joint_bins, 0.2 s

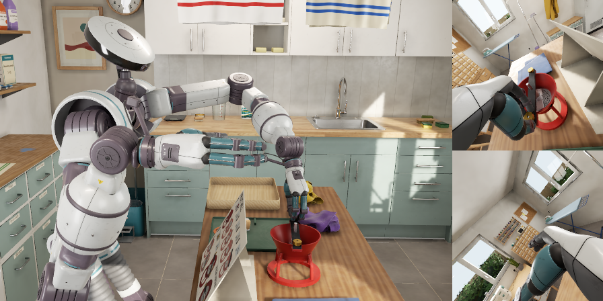R joints 26 42 52 123 66 -68 79, 549 -598 1392, 79 61 -6, 61 -79 3, 119, tips 21 -14 152, 30 130 154, 6 130 155. L joints 119 38 -119 102 100 -30 -9, 692 26 980, 0 1 -100, -40 92 1, 17, tips 22 -37 153, 33 -74 154, 9 -75 154. Torso joints 511. Base. Camera 640 -1474 1612, -13 96 -26, 99 13 1

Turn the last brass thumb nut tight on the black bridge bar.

128 128 128 128 128 128 128 255 128 128 128 128 128 128 128 128 128 101 130 166 111 159 90 49 4 128 128 128 128 128 128 128 128 128 128 128 128 128
